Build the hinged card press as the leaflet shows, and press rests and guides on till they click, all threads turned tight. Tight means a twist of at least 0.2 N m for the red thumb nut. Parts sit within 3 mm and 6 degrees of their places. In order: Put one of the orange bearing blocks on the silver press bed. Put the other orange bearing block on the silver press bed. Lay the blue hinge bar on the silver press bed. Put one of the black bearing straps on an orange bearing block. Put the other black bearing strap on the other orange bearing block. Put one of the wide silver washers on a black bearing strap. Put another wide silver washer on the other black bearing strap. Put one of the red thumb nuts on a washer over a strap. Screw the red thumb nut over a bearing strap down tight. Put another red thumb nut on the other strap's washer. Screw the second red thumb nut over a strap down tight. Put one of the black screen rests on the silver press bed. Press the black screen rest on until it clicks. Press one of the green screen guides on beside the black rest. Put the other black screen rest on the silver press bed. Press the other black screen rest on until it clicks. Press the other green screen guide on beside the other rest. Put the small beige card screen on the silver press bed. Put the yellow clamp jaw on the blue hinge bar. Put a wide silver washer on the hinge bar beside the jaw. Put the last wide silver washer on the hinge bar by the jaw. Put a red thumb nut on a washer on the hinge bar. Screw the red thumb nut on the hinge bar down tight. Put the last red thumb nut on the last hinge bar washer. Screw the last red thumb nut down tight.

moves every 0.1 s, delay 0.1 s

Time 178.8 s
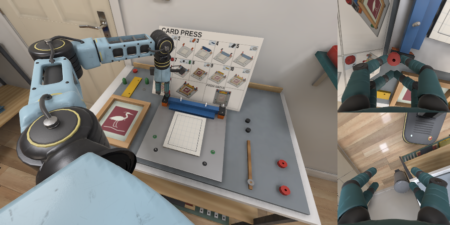C550 R608595221500600500423500564070t519457631i519543631m481543631r481457631e596551146 L494615379500600500475500403018t519518630i519483631m481495627r481506627e430553338 E547550

L504499506500555500500
hold
hold
hold
hold
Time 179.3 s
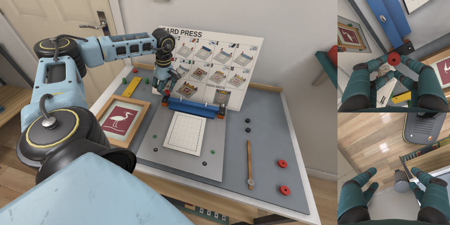C550 R608595221500600500423500564070t519457631i519543631m481543631r481457631e595551146 L495615381500600500426500433018t519518630i519483631m481495627r481506627e432553339 E547550

hold
L499499499500497500500t500484494i500527487m500516491r500484491
L499499498500492500500t500494498i500510496m500506497r500494497
L497499496500479500500t500501500i500499500m500499500r500501500
L496499494500465500500t500503500i500497500m500497500r500503500
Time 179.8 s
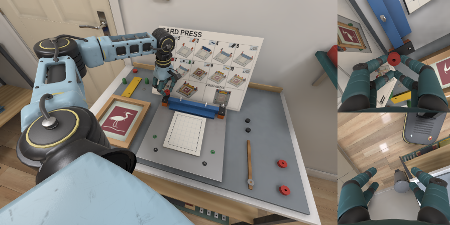C550 R608595221500600500423500564070t519457631i519543631m481543631r481457631e596551146 L495615381500600500429500430020t519519630i519482631m481495627r481506627e432553339 E547550

L495499492500448500500t500504500i500495500m500495500r500505500
L496499490500436500500t500506500i500495500m500487502r500511502
L497499488500428499500i500496500m500486503r500512503
L499499487500424499500t500501501i500499500m500488503r500511503
L501499487500423499500r500507502
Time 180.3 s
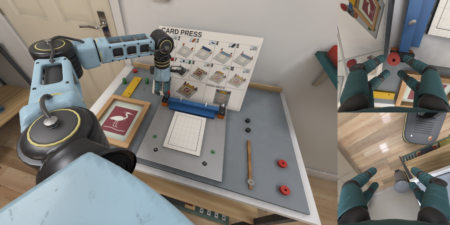C550 R608595221500600500423500564070t519457631i519543631m481543631r481457631e596551146 L494615378500600501507501400033t518525631i519475631m481480630r481519630e429553337 E547550

L504499488500422500500m500496501r500505501
L507499489500422500500
L509499490499422500500
L510499493500423500500m500499500e506498504
L511499495500423499500e508498505
